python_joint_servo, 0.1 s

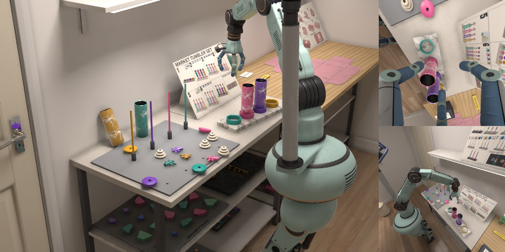R joints 33 30 84 4 58 16, 481 -301 261, 5 -1 -100, 63 -77 4, 80, tips 0 -48 147, 41 24 147, -41 24 147. Torso joints 312. Base. Camera -680 1596 1057, 53 -72 -44, -80 -59 0
arm.servo_j([0.570, 0.531, 1.475, 0.076, 1.015, 0.276])
arm.gripper.move(0.080)
arm.move_thumb(0.000, -0.048, 0.147)
arm.move_index(0.041, 0.024, 0.147)
arm.move_middle(-0.041, 0.024, 0.147)
torso.move(0.312)
base.move(0.000, 0.000, 0.000)

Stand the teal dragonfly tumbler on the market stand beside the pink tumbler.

arm.servo_j([0.462, 0.536, 1.441, 0.072, 1.051, 0.282])
arm.move_index(0.042, 0.024, 0.147)
arm.move_middle(-0.042, 0.024, 0.147)
